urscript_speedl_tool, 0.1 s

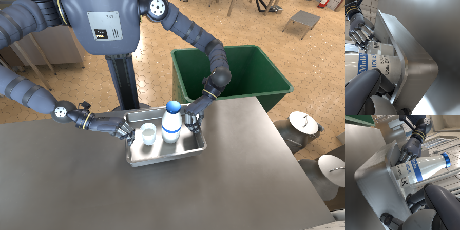R -133 562 288, 48 78 -41, 88 -38 30, 2, tips 45 41 120, 21 56 122, 4 59 121, -13 61 120, -28 75 109. L 127 571 360, 14 82 -56, 97 -2 22, 0, tips 15 -39 124, 17 -51 124, 4 -52 124, -12 -51 121, -29 -51 109. Camera 651, 5 80 59, 100 -6 0

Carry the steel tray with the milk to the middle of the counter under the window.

speedl(in_tool([-0.009, -0.207, -0.093, 0.00, 0.00, 0.00]), a=5) # right
rq_move(255) # right
set_thumb([0.000, 0.000, 0.000]) # right
set_index([0.000, 0.000, 0.000]) # right
set_middle([0.000, 0.000, 0.000]) # right
set_ring([0.000, 0.000, 0.000]) # right
set_little([0.000, 0.000, 0.000]) # right
speedl(in_tool([0.026, -0.225, -0.007, 0.00, 0.00, 0.00]), a=5) # left
rq_move(255) # left
set_thumb([0.000, 0.000, 0.000]) # left
set_index([0.000, 0.000, 0.000]) # left
set_middle([0.000, 0.000, 0.000]) # left
set_ring([0.000, 0.000, 0.000]) # left
set_little([0.000, 0.000, 0.000]) # left
